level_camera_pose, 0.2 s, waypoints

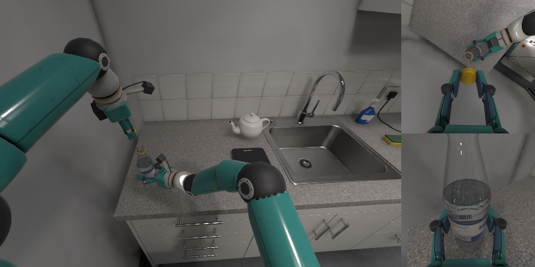R -223 564 454, -87 23 44, 45 0 89, 58. L -213 318 411, -1 95 31, 52 27 -81, 30. Camera 1560, 0 63 78, 100 0 0
R444641364413523544545500589058 L447580353499595531552527419030

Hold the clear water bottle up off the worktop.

R444629368413516547546489588049 L447582357499595531552527419000
